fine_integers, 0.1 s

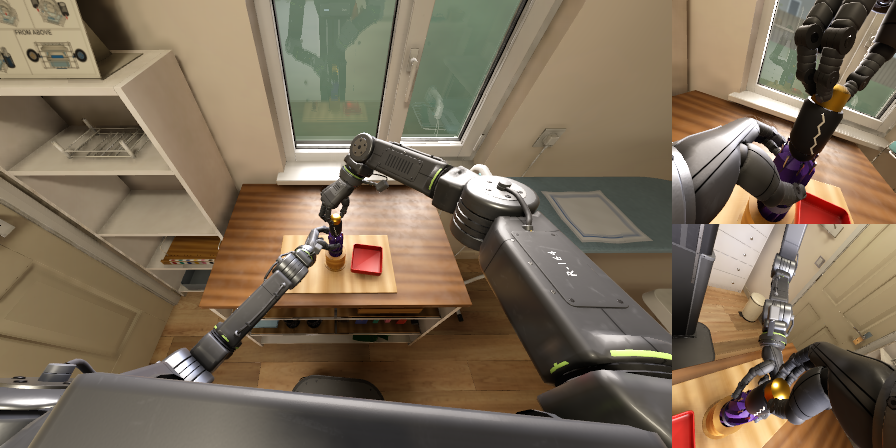R 537 41 266, 0 0 -100, -57 82 0, 22, tips 12 21 104, 20 56 105, 5 56 105, -9 36 47, -18 35 43. L 537 47 162, 41 -76 -50, -88 -47 0, 41, tips 13 -11 104, 20 -63 105, 5 -64 105, -8 -36 47, -18 -35 43. Base. Head 5 52. Camera 130 7 762, 61 5 -79, 8 -100 0
53711,4080,26589,-9299,29999,-41,2207,1248,2146,10438,1967,5619,10532,463,5607,10525,-874,3572,4690,-1825,3478,4269,53744,4712,16181,20157,-12014,11634,4050,1293,-1053,10436,2011,-6348,10526,471,-6379,10492,-823,-3570,4717,-1811,-3464,4273,0,0,0,803,9061

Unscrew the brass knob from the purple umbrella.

53701,4097,26604,-3543,31229,-61,2358,1297,2036,10439,1969,5772,10534,463,5758,10523,-893,3592,4661,-1792,3477,4267,53740,4651,16198,20160,-12032,11635,2594,1494,-3953,9734,1870,-4807,10154,452,-5047,10113,-845,-3499,4783,-1781,-3466,4272,1,14,1,794,9061
